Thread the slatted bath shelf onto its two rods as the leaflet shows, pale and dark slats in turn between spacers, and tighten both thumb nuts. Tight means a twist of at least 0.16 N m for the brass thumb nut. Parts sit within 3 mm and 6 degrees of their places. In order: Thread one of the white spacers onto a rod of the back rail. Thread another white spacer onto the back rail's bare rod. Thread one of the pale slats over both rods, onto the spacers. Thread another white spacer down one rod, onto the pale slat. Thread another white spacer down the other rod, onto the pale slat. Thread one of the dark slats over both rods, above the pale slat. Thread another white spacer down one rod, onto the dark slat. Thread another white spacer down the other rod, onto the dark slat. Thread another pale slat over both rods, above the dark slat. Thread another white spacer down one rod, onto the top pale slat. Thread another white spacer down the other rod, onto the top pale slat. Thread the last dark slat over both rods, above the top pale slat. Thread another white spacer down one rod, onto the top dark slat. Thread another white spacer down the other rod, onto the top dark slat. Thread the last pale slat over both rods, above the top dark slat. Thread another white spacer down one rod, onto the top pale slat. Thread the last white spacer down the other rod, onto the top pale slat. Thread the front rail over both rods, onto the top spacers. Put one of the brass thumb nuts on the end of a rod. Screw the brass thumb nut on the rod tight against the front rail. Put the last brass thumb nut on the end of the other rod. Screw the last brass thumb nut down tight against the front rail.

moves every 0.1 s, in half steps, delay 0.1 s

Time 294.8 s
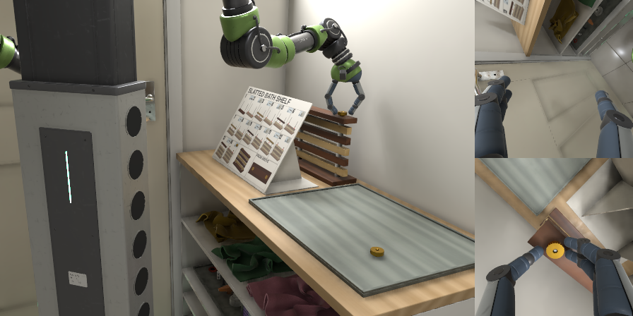C516 R583561596500600500403500525033t500475645i512524646m488525647e506514539 L398591584534564569472577442126t500575645i512426647m488426647e353494491

R492454427502510501500
R487472381502518501500i500501500
R482498349501522503500
R484512338499522502500
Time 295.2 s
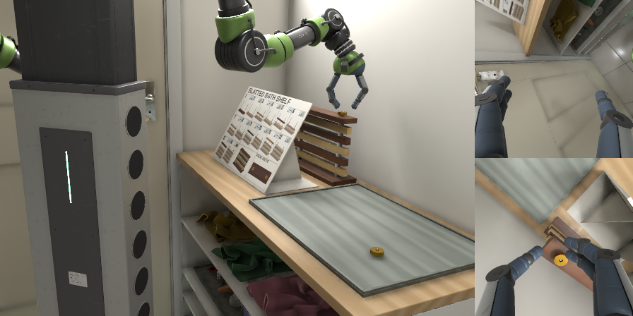C516 R582555583500600501405500532033t500474645i512525646m488525647e503515533 L398591584534564569472577442126t500575645i512426647m488426647e353494491

R486528337499522502500
R489542341500520500500
R492558348500518500500
R494570353498518499500
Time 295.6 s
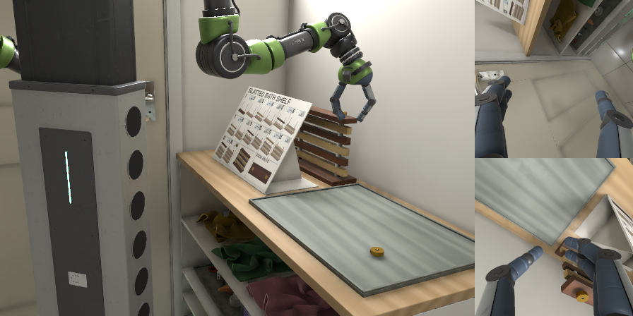C516 R580560556499600502410499543034t500474645i512525646m488525647e492518521 L398591584534564569472577442126t500575645i512426647m488426647e353494491

R498578358498516499500
R499584360496516498500
R498580358496516498500
R496574354498516499500
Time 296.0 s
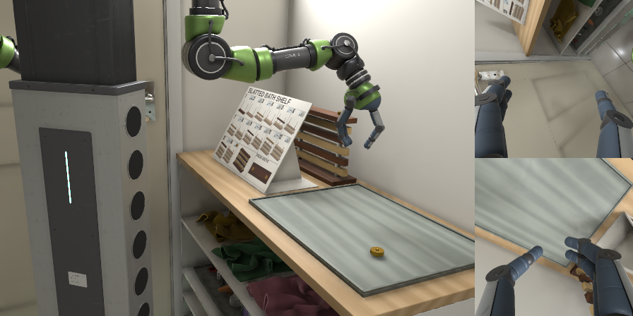C516 R580574531499600501414499552034t500474645i512525646m488525647e483518517 L398591584534564569472577442126t500575645i512426647m488426647e353494491

R496566349498518499500
R492564348498518499500
R494564349498520499500
R494566349498518499500
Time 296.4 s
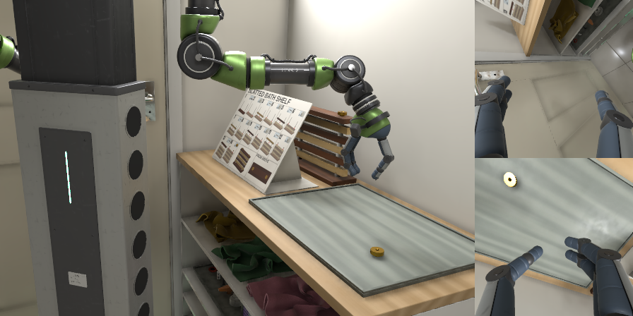C516 R579585506499600502420498560034t500474645i512525646m488525647e480518517 L398591584534564569472577442126t500575645i512426647m488426647e353494491

R497570352496518498500
R498572358496516498500
R500566379496514498500
R500556404498510499500
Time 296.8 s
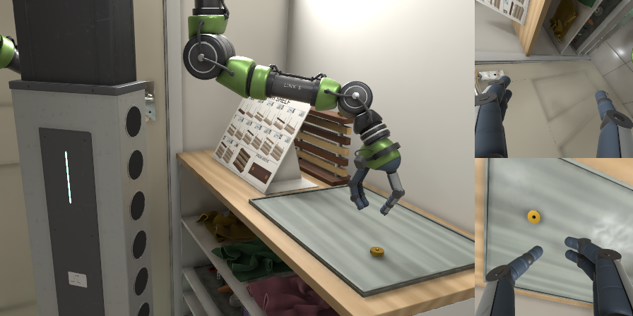C516 R578597481500600501427499568034t500474645i512525646m488525647e485518518 L398591584534564569472577442126t500575645i512426647m488426647e353494491

R501540436497508501500
R501524462
R501514478
R499508486
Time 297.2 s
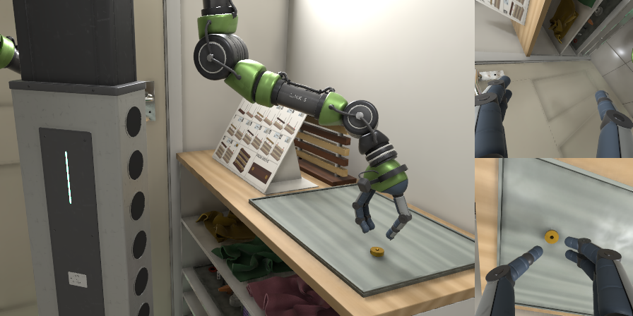C516 R579604470500600501430499571034t500474645i512525646m488525647e492518515 L398591584534564569472577442126t500575645i512426647m488426647e353494491

R499506493
hold
hold
R500498500
